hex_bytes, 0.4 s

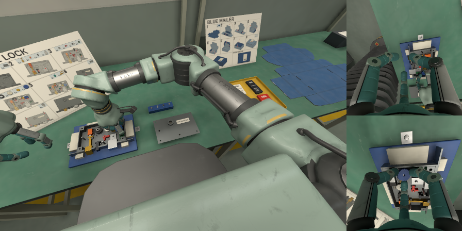R -235 497 284, -4 100 7, -33 6 -94, 27, tips 0 -23 147, 18 11 147, -19 11 147. L -409 367 145, 0 100 0, -59 0 81, 41, tips 0 21 147, 18 -11 147, -37 -22 146. Base. Camera 537, 0 82 57, 100 0 0

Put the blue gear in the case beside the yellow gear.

800800800800800800BF38007B680C82C8187FF7C68187FE800800800800800800B6F800800800800800800800800800800800800
